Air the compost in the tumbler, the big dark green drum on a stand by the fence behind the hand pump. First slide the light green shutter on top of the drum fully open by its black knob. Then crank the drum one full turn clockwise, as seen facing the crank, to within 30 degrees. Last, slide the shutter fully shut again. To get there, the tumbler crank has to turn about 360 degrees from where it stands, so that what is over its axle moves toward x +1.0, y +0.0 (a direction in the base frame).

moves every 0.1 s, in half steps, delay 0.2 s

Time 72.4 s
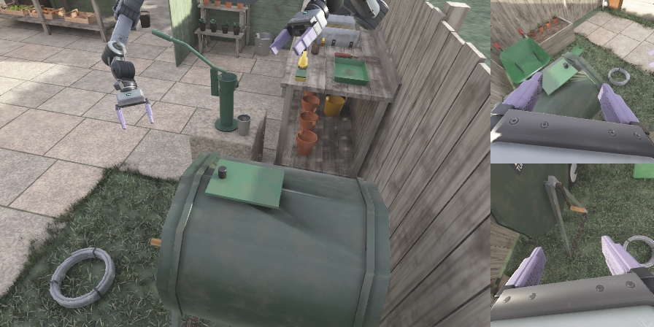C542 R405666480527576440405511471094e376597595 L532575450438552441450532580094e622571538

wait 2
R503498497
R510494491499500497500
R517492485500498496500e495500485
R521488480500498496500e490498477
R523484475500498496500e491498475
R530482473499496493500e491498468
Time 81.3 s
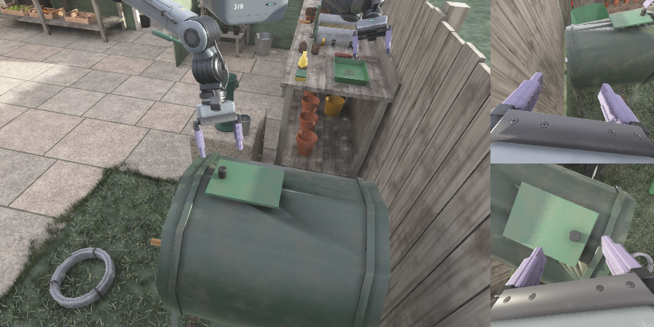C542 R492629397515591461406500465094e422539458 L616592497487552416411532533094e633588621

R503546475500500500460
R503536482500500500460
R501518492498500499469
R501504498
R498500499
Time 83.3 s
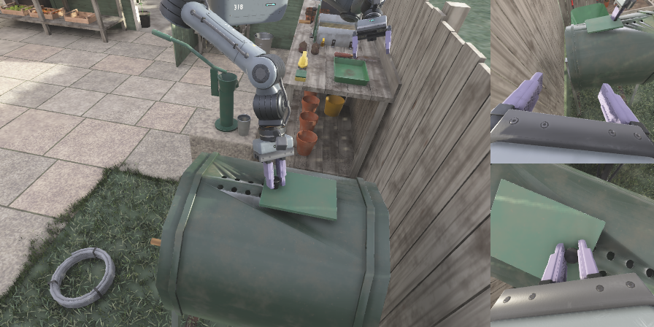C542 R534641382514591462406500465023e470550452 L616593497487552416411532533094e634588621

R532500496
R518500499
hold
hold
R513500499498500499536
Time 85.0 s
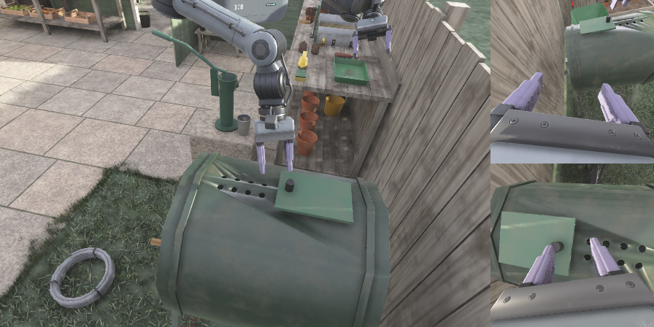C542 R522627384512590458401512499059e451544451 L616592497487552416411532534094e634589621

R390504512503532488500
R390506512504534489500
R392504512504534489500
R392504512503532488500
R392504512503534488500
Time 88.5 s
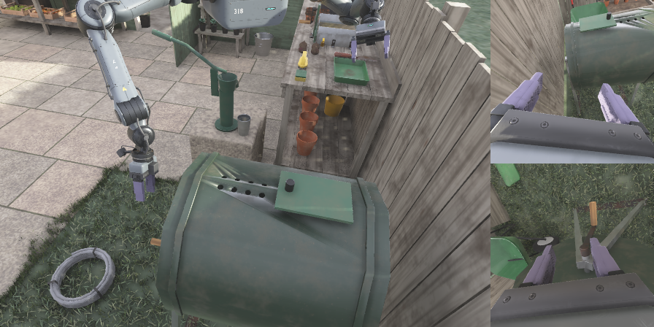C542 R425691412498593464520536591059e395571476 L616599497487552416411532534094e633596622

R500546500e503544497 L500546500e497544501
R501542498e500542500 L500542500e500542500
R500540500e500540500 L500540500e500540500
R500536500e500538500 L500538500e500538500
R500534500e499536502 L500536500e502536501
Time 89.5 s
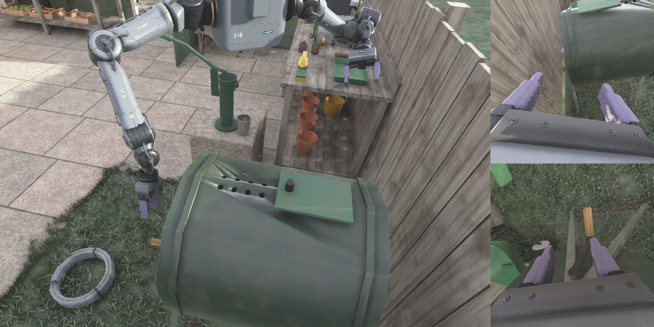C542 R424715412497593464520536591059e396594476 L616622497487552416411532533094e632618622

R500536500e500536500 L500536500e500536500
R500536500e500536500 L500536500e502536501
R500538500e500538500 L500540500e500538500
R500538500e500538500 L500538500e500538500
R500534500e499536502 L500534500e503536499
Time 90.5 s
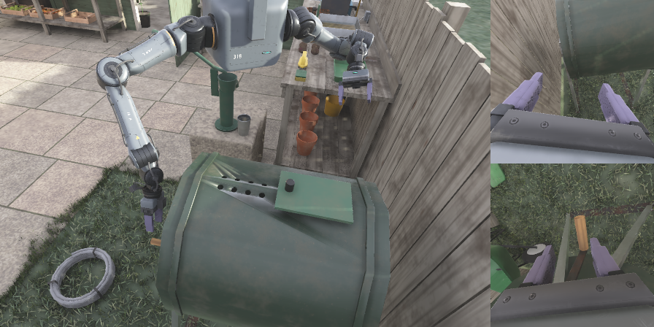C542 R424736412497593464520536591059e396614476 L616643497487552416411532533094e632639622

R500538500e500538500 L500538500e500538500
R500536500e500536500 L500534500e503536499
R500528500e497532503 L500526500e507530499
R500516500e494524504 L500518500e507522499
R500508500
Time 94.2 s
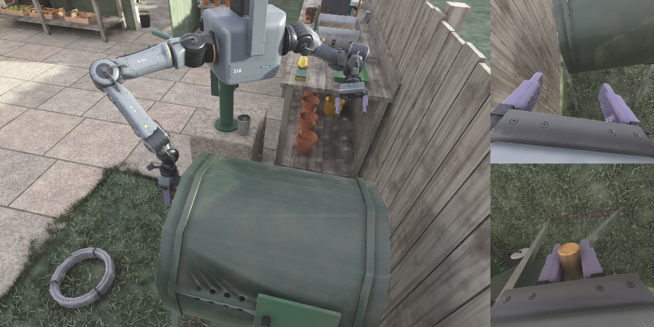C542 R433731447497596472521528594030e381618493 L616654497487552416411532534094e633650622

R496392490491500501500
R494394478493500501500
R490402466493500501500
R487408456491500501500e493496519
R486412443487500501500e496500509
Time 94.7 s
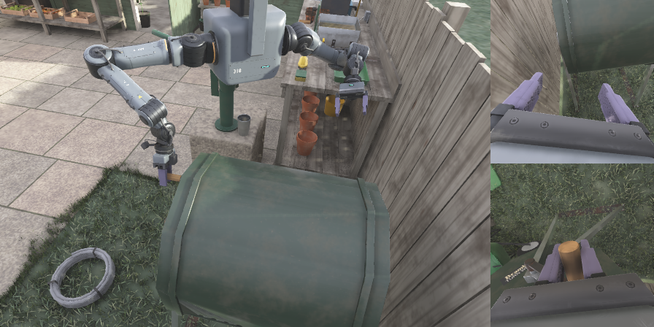C542 R432703443497595468521532593031e376612503 L616654497487552415411532533094e633650622

R484416433488500502500
R480424421488500502500
R479432414491500501500
R475444406488500502500
R474456399488500502500
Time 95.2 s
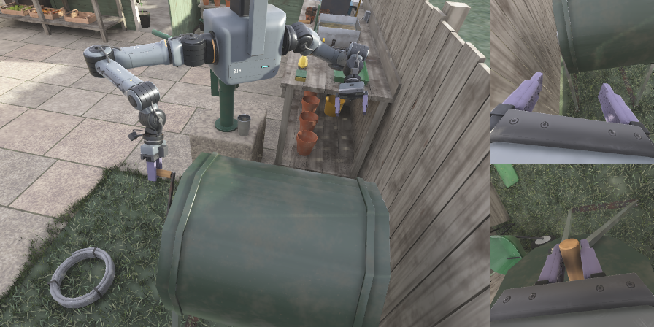C542 R428683425497592461520539590029e377611501 L616654497487552416412532534094e633650622

R473474394488500502490
R472490394488500502490
R473508394491500501490
R475522397491500501490
R475536402492500503490
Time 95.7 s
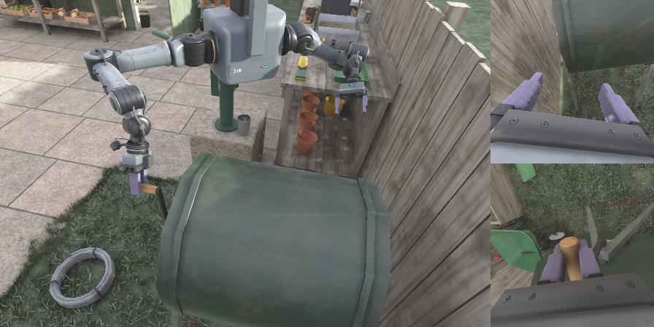C542 R422677399497589454519546587026e383611491 L616654497487552416411532533094e633650622

R475552406492500503500e535506450
R478564416
R480570425495500502500
R484580438493500501500
R487588447
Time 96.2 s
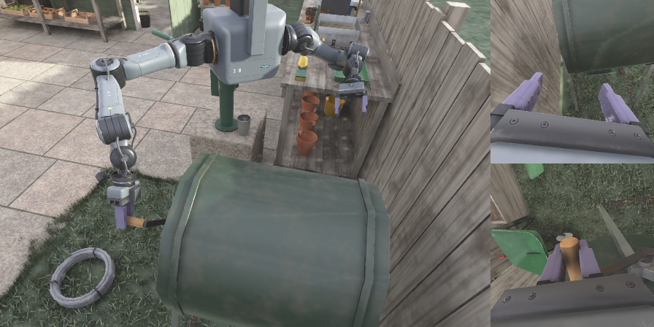C542 R417690376496587451519549585026e393614477 L616654497487552416411532533094e633650622

R489598459
R490604470
R495608485499502502500
R498610499502502501500
R501612513504500500500
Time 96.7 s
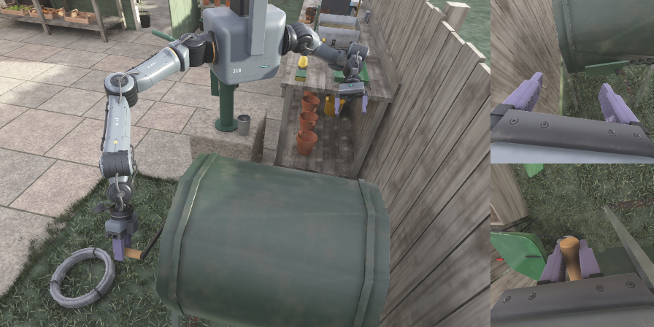C542 R414714365496587450519550585026e406624467 L616654497487552416411532533094e633650622

R504616527504502500500e537554489
R508612544506502500490e527550496
R510610556506502500475e517546507
R515598571506502500500
R518596585509502499500
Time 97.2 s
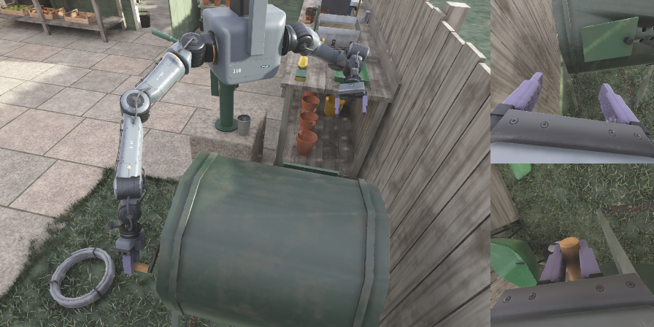C542 R415740370496589454519546587026e414637465 L616654496487552415411532533094e633650622

R521584597509500499500
R523572608512500498500
R523556608509500499500
R523542604509500499500
R520528590
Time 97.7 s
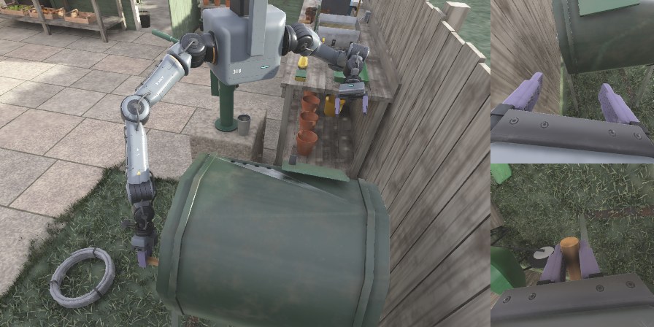C542 R420757389497592460520540589026e409641471 L616654496487552415411532533094e633650622

R514518572504500500500
R510510551
R506506535502500501500
R504504523502500501500
R503504519
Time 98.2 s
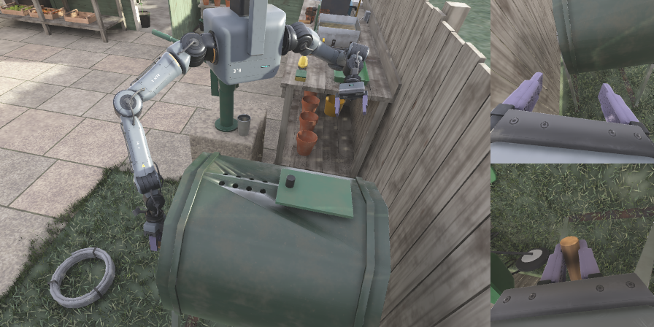C542 R423761406497594465520535591025e402640475 L616654497487552416411532533094e633650622

hold
hold
hold
R502506516500500500534
R502504516
R501500518
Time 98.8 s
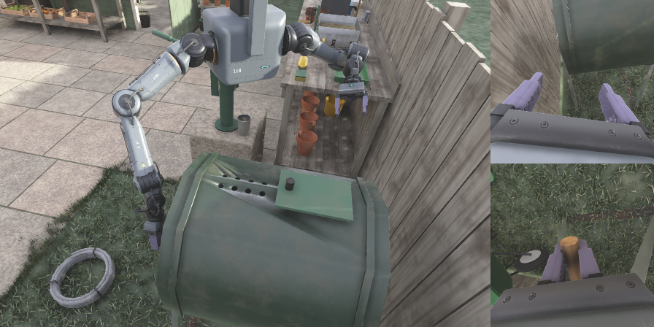C542 R423761407497594465520535592025e402639475 L616654496487552415411532533094e633650622

R503494519
R500472515
R503448514
R500424522e459450520
R501410529e454440529
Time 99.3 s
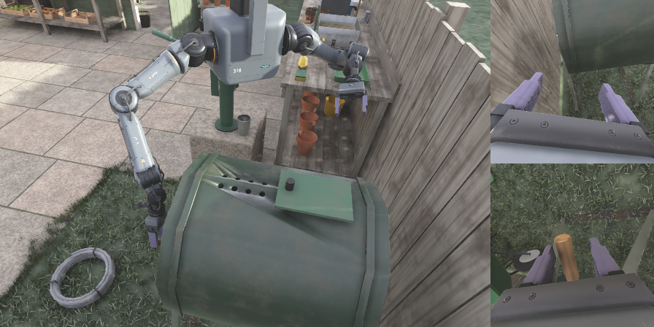C542 R424755411497594465521535591059e397635478 L616654497487552416411532534094e633650622

R501400520499496502500
R501396507497490501500
R501394492497484503500
R500394478497478503500
R499396470495476502500
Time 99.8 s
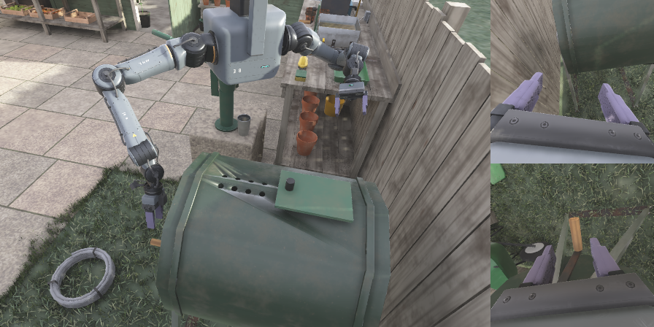C542 R424727415498593463513537592059e385620488 L616654497487552416411532534094e633650622

R499398465494476504500
R499398465494474504500
R499398465494476504500
R499396465494476504500
R500398463495476502500
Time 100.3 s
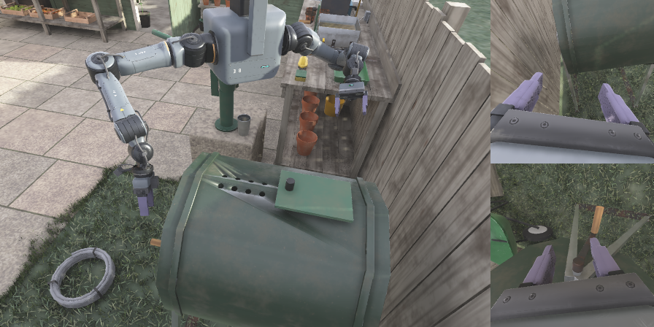C542 R424699406504591458491542590059e381614493 L616654497487552416411532533094e633650622

R499398465495476502500
R499398465494476504500
R499398465494476504500
R503398465494476504500
R510398465494474504500
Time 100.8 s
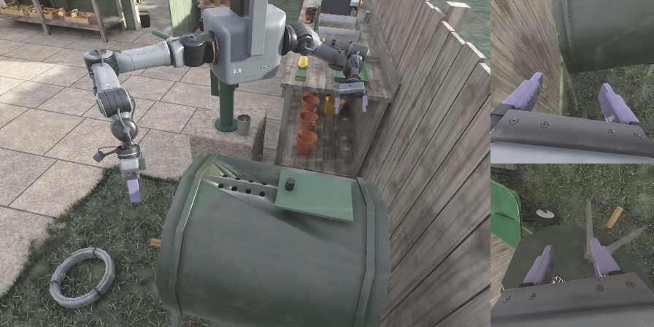C542 R424670396512588455469547583059e382611492 L616654497487552416411532533094e633650622

R515398467494472504500
R530402469493472506500e531480461
R544410470493470506500e537468457
R555426477493470508500e535462462
R558442484494470510500e535452467
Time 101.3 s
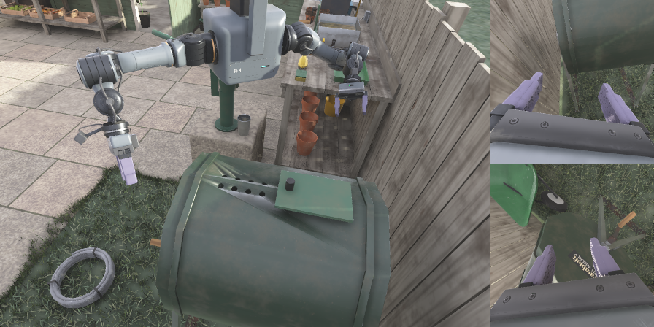C542 R430643387521586454446549568059e389606482 L616654497487552416411532533094e633650622

R566454490496470516500e535452471
R577462492495470517500e540454471
R590474495495468517500e544454470
R598482498495468517500e547450474
R605492501495470517500e553446476
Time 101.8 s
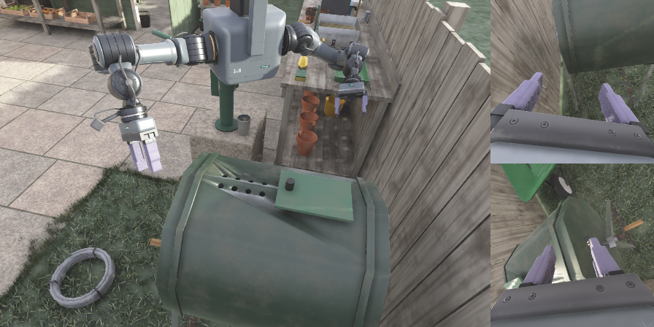C542 R450630384522587456422543546059e400593473 L616654497487552416411532533094e633650622

R606496504496472516500e555442481
R608498505496470516500e563440482
R608498505496470516500e568450480
R606500504496472516500e574464476
R608500505496472516500e581472476
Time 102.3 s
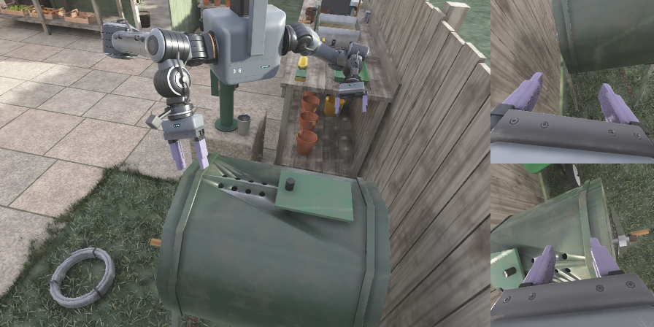C542 R480629385520589458407530519059e417578467 L616654497487552416411532533094e633650622

R608500505496470516500
R605500506496470516500
R607500506494470515500
R608498505494472515500
R606498504496472516500
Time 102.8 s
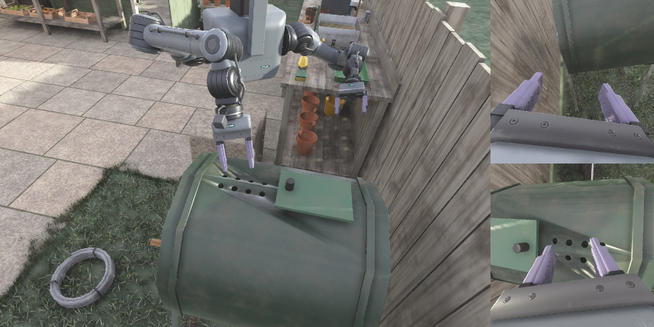C542 R509629387518590460402515491059e441572461 L616654497487552416411532533094e633650622

R602500504496472516500
R589498503495476513500
R572500503496480511500
R542500502497488507500
R515498500
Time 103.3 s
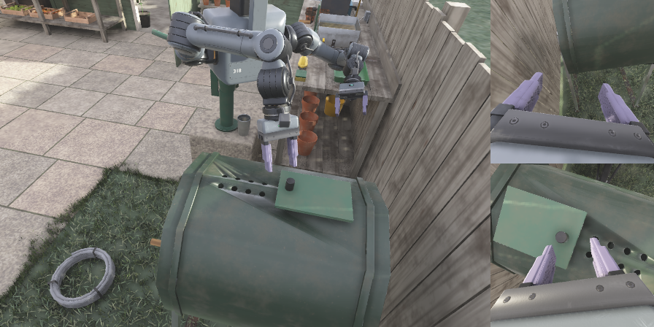C542 R535629388515590460406501467059e468570462 L616654497487552416411532533094e633650622

hold
hold
R503516493
R507534483
R506544479
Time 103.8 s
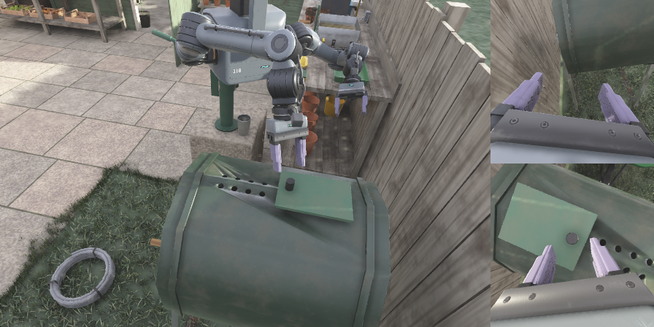C542 R538630387515590460406500465059e471571462 L616654497487552416411532533094e633650622

R505542476500500500460
R506538481500500500460
R504528484500500500460
R503516493
R501504498500500500474
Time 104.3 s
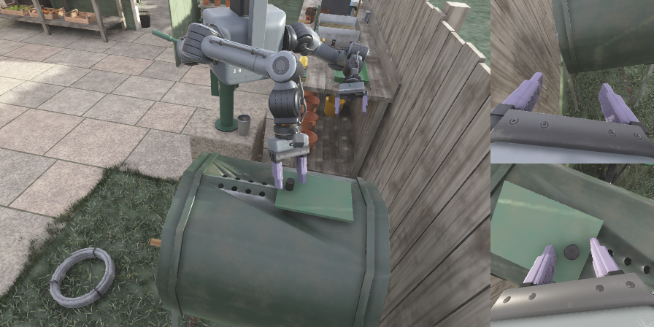C542 R539640382514591460406500465044e475578460 L616654497487552416411532533094e633650622

hold
R498500499500500500490
R498500499500500500490
R496500500500500500490
R487500501e483490500
R472500506e464486498
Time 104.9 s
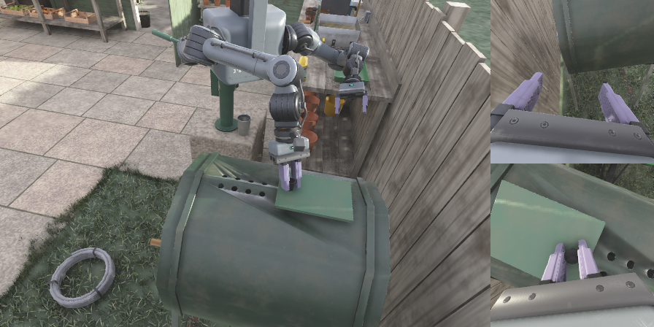C542 R539641381515591460406500465023e475578460 L616654497487552416411532533094e633650622

R445500513
R422500516
R401500521
R389500524
R382500526
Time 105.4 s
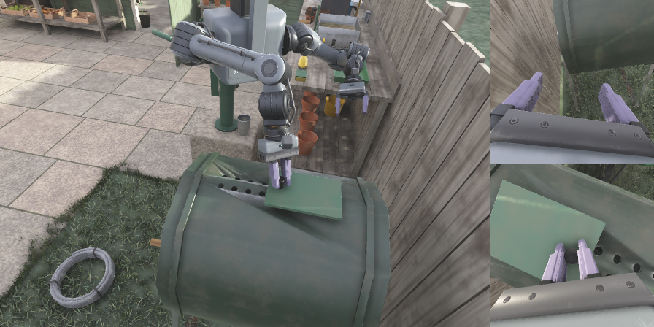C542 R528641384515590459406500465023e457575459 L616654497487552416411532534094e633650622

R382500526
R392500523
R403500521e417500525
R424500517
R445500513
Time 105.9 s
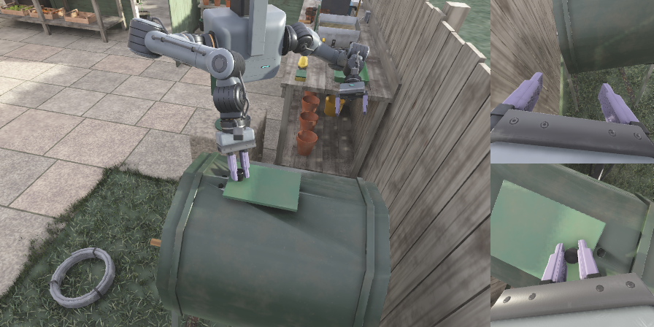C542 R500641390515590459407500464023e428575463 L616654497487552416411532534094e633650622

R469500507
R481500503
hold
hold
R486500503504504501540
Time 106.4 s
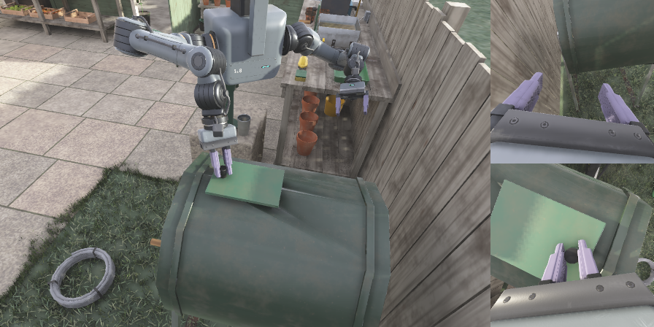C542 R493641392516590459407500464023e423576465 L617654497487552416411532533094e633650622

R488500504504504501540
R490500503504504501540
R493496501502504501540
R493476501500504500540
R499448502496502499540
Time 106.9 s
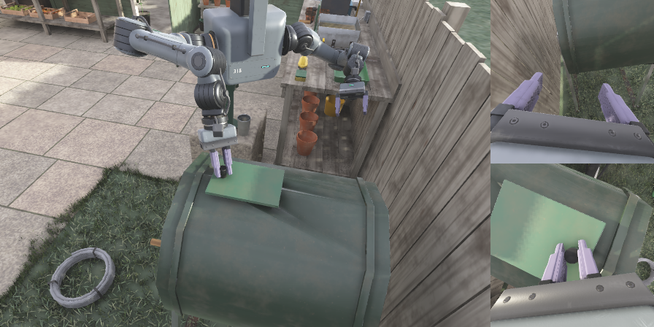C542 R492641392515590459407500464032e423576465 L616654497487552416412532534094e633650621

R502428512494502498540
R498416525491500496533
R493420545489500496500e469470535
R491432559491500496500e465464544
R495448556493500497500e470470537
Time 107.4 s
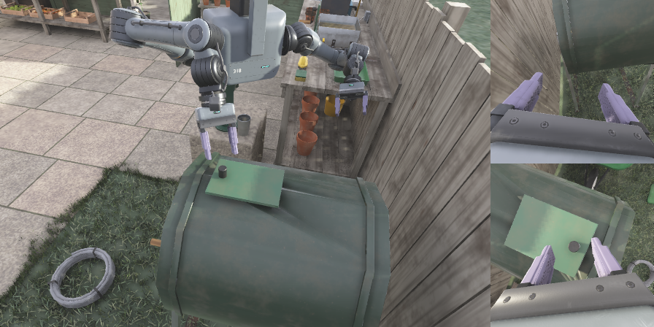C542 R492622398518586453406500465074e419569471 L616654497487552416411532534094e633650622

R495462543494500498500
R497478525
hold
R502500501500500500500
hold
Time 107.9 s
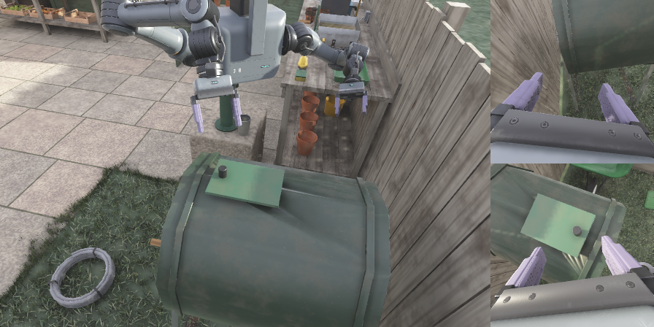C542 R490613407519584449406500465094e413565477 L616654497487552416411532533094e633650622

hold
hold
hold
hold
hold
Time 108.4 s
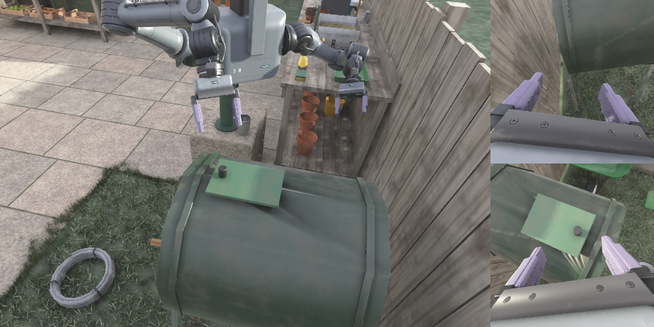C542 R491613407519584449406500465094e414565477 L616654497487552416411532533094e633650622

hold
hold
hold
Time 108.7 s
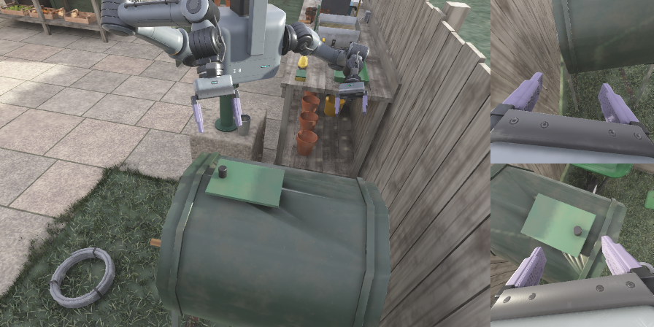C542 R491613407519584449406500465094e414565477 L616654497487552416411532533094e633650622

hold
hold
hold
hold
hold
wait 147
done
